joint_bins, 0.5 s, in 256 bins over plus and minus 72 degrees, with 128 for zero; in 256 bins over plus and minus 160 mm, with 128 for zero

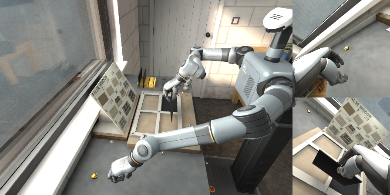R joints 73 42 -67 118 53 -93 88, 523 26 136, -12 1 -99, 99 -1 -12, 0, tips 17 38 123, 24 53 124, 6 53 124, -13 42 56. L joints 81 69 -109 70 80 -27 49, 720 474 26, 2 0 -100, -97 -26 -2, 33, tips 17 -22 123, 26 -72 125, 6 -71 125, -13 -40 67. Torso joints 666. Base. Camera 557 859 718, 11 -81 -57, -99 -13 -1

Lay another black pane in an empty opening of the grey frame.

134 105 121 117 126 123 140 0 128 128 128 128 128 128 128 128 128 128 128 128 128 128 128 128 127 128 129 87 128 128 128 128 128 128 128 128 128 128 128 128 130 128 128 128
